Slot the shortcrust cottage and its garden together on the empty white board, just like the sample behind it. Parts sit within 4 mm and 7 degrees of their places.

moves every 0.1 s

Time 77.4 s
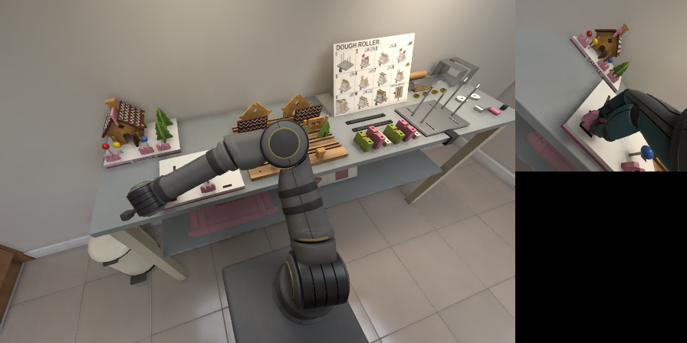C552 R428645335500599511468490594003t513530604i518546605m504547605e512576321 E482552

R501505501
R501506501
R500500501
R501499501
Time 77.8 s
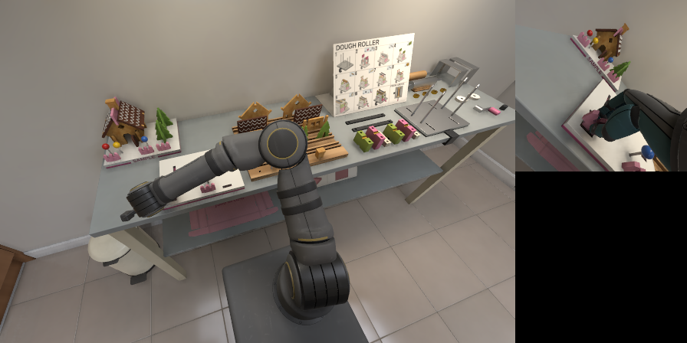C552 R428645335501599511468490594003t513531604i518546605m504547605e511576322 E482552

hold
hold
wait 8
R501499500501500500500
hold
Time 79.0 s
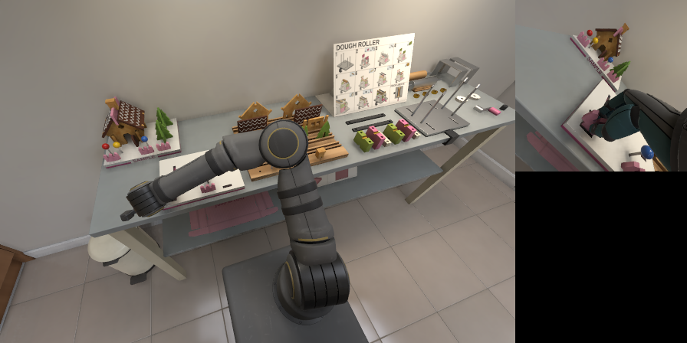C552 R428645335501599511468490594003t513531604i518546605m504547605e511576321 E482552

R500498500502499499500
R500498501502499499500
R500499501502499499500
R501501501
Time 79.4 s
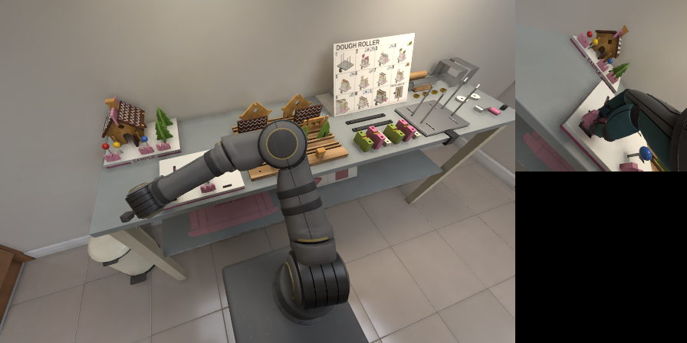C552 R428645335502599513467488594003t513531604i518546605m504547605e511575321 E482552

R501504500
R501505500
R501507500
R500499501
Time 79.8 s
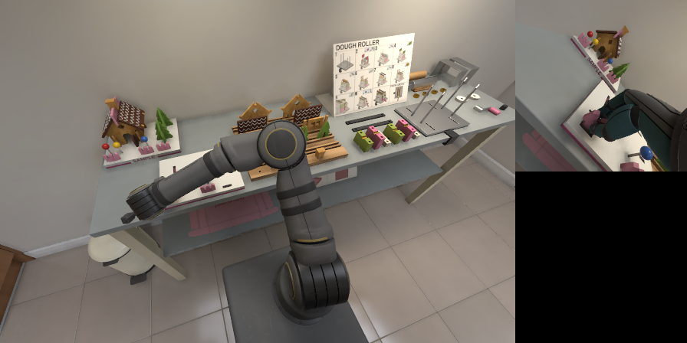C552 R428646335502599514467487593003t513531604i518546605m504546605e510575321 E482552

hold
hold
hold
hold
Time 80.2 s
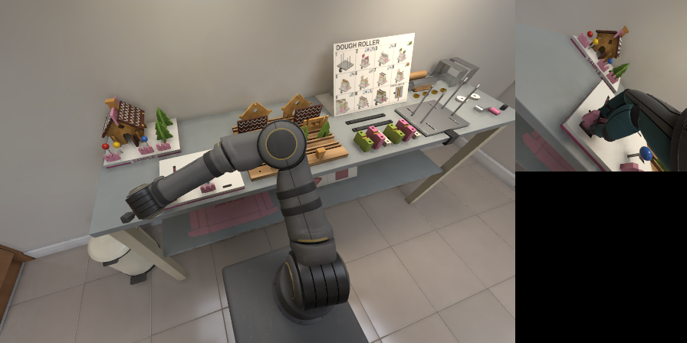C552 R428645335502599514467488594003t513531604i518546605m504547605e511575321 E482552

hold
R501500500
hold
hold
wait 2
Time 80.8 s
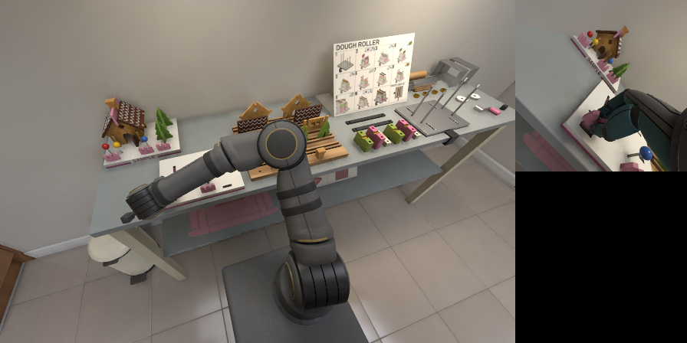C552 R428645335502599514467488594003t513531604i518546605m504547605e511575321 E482552

R501500501501500500500
R501499501
R501498500502500499500
hold
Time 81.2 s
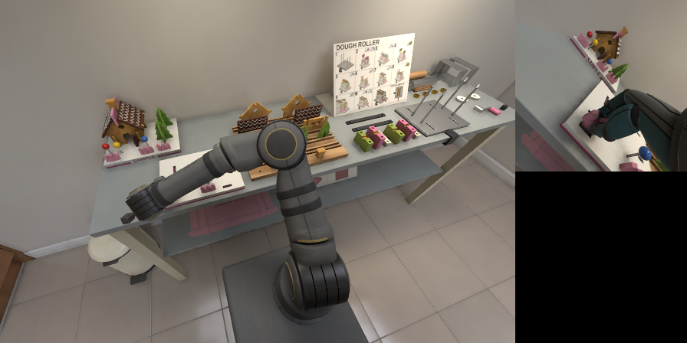C552 R428645335502599515467486593003t513531604i518546605m504547605e511575320 E482552

R500499500502501500500
hold
R500502500
R501504500501500500500
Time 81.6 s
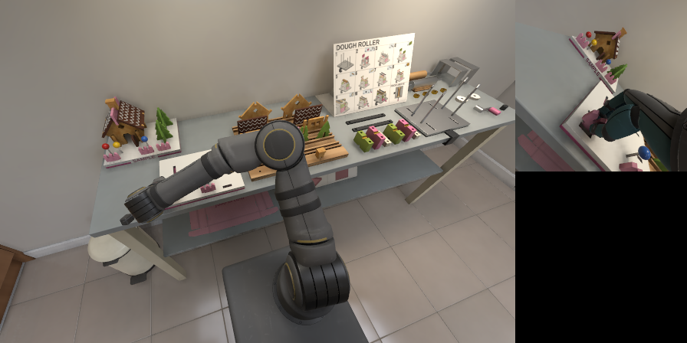C552 R428645335502599517468485593003t513531604i518546605m504547605e510575320 E482552

R501505500
R501506500
R500499501
hold
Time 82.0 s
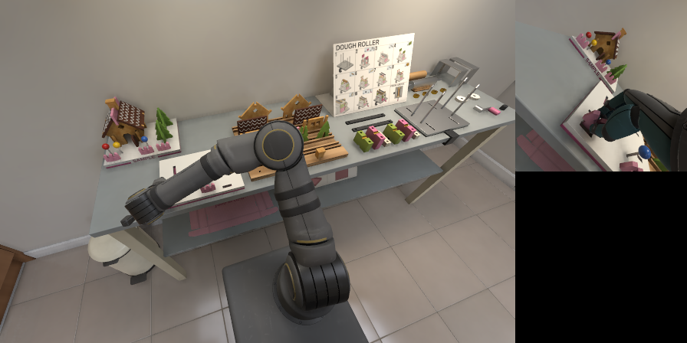C552 R428645335502598518468484593003t513531604i518546605m504547605e509575320 E482552

hold
hold
hold
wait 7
R501499500
